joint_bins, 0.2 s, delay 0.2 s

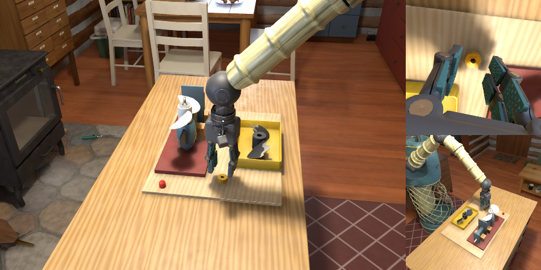R joints 132 6 -9 86 5 -45 -76, 840 -365 67, 0 0 -100, 88 -47 0, 43. Torso joints 598. Camera 1005 481 720, -11 -83 -54, -99 14 -2

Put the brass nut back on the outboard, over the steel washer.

125 129 129 129 128 132 128 98 128
